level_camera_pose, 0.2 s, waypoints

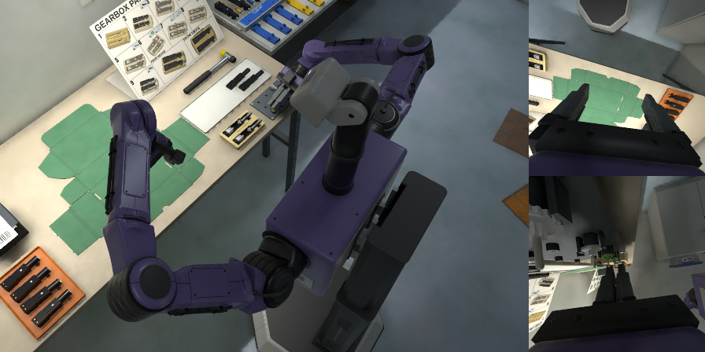R 28 1215 982, -64 47 -61, 69 0 -72, 8. L -261 950 560, 0 100 0, -57 0 -82, 94. Base. Camera 1260, 0 86 50, 100 0 0
R507804496436547439569500428008 L435738390500600500443500418094 B500500500

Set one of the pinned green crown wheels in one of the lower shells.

R507804496436547439569500428005
